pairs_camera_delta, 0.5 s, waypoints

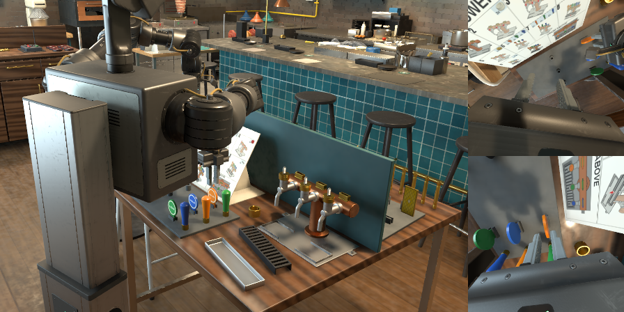R -78 92 1701, -2 93 36, 80 -20 57, 20. L -163 -155 1792, -2 93 36, -10 36 -93, 44. Base. Camera 817, 2 -93 -36

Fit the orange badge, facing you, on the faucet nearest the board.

R: position x=-3 y=+40 z=+18 | L: position x=+0 y=+0 z=+0 | base forward=+0 left=+0 turn_left=+0.0
